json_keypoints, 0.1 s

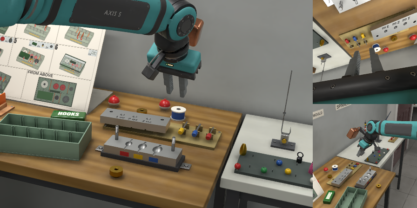R 712 19 158, 44 18 -88, -29 96 6, 23. Camera -188 -631 581, 73 57 -39, 64 -77 6
{"arm": {"points": [660.0, -2.9, 263.7, 718.4, -1.4, 156.8, 706.2, 39.4, 159.1]}}

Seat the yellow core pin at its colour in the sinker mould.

{"arm": {"points": [678.7, -0.6, 181.7, 754.2, 6.9, 86.3, 738.8, 46.7, 86.9]}}
